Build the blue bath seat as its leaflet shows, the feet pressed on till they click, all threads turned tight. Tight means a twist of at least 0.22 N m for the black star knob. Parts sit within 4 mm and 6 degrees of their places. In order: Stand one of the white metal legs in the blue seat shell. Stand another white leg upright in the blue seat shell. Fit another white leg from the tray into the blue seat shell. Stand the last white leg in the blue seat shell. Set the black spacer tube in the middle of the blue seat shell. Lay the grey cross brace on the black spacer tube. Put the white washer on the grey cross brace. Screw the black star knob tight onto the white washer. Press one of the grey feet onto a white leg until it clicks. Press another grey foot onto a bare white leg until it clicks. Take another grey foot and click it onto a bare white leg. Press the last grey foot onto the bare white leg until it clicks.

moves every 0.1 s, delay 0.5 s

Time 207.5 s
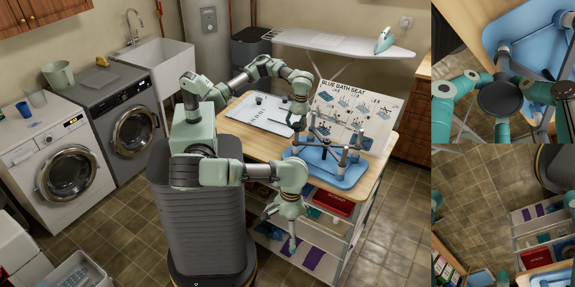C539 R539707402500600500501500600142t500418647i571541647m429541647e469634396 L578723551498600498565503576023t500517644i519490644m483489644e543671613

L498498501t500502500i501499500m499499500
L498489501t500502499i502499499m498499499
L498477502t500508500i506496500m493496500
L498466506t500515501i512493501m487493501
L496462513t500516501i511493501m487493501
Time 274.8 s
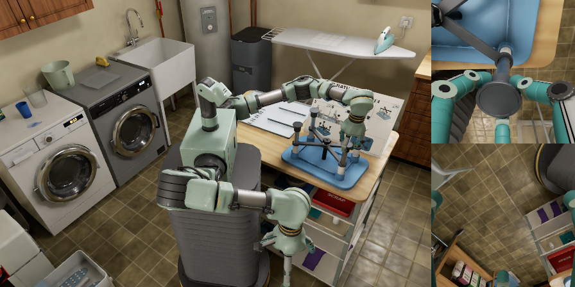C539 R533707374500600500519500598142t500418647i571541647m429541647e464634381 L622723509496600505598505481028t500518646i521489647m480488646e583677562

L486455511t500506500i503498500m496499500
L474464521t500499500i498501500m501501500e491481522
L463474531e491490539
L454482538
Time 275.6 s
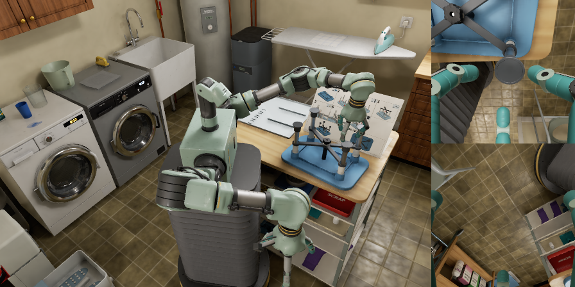C539 R533707374500600500519500598142t500418647i571541647m429541647e464634381 L619705511496600505598505481063t500539646i534480646m466480646e579664562

L471492523
L482495514
hold
hold
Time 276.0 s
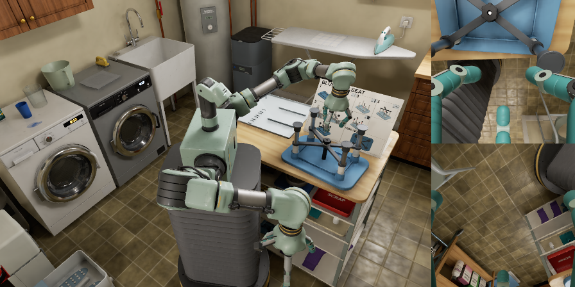C539 R533707374500600500519500598142t500418647i571541647m429541647e464634381 L604699523496600504598504481059t500538646i532482646m467481646e574663579

hold
hold
hold
hold
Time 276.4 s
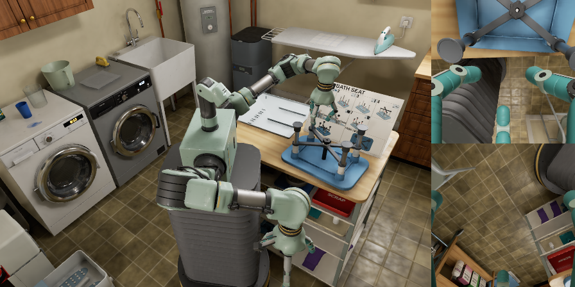C539 R533707374500600500519500598142t500418647i571541647m429541647e464634381 L593697530496600504598505481059t500538646i532482646m467481646e570662589

hold
hold
hold
hold
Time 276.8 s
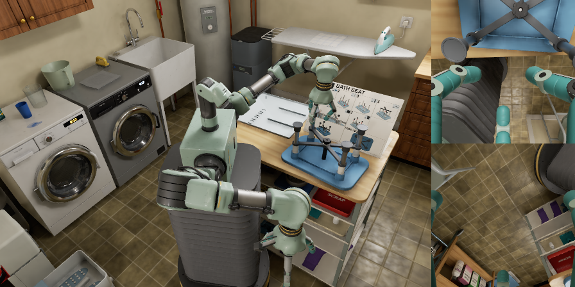C539 R533707374500600500519500598142t500418647i571541647m429541647e464634381 L592696531496600505598505481059t500538646i532482646m467481646e570662590

hold
hold
hold
hold
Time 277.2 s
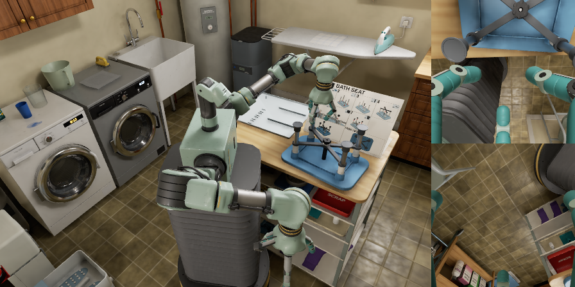C539 R533707374500600500519500598142t500418647i571541647m429541647e464634381 L592696531496600505598505481059t500538646i532482646m467481646e570662590

done
